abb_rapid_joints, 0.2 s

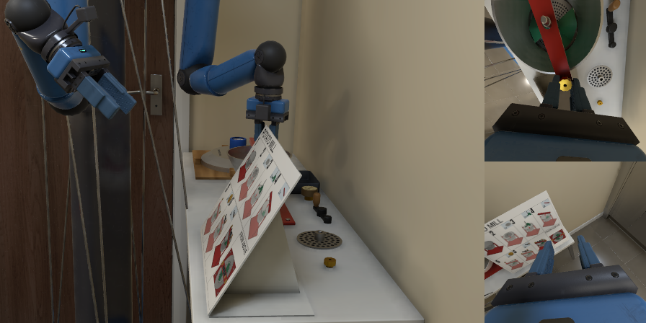R joints 44 -9 139 47 -102 133, 410 -314 364, 70 33 -64, 42 -91 0, 47. L joints -8 -16 128 0 -112 -59, 319 184 198, 0 0 -100, 92 39 0, 23. Torso joints 830. Base. Camera 1234 -898 537, -65 71 -26, 73 68 4
T_ROB_R: MoveAbsJ [44.2,-9.3,139.3,47.2,-101.7,133.1], vmax, fine, tool0;
T_ROB_R: g_MoveTo 46.8;
T_ROB_L: MoveAbsJ [-7.5,-16.2,128.3,-0.1,-112.4,-59.3], vmax, fine, tool0;
T_ROB_L: g_MoveTo 23.4;
Set_torso [830.5];
Set_base [0.0,0.0,0.0];

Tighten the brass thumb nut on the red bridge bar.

T_ROB_R: MoveAbsJ [44.0,-9.3,139.3,47.1,-101.6,133.2], vmax, fine, tool0;
T_ROB_L: MoveAbsJ [-7.0,-16.2,128.2,0.3,-112.1,-88.1], vmax, fine, tool0;
T_ROB_L: g_MoveTo 17.5;
Set_base [0.0,-0.1,0.0];
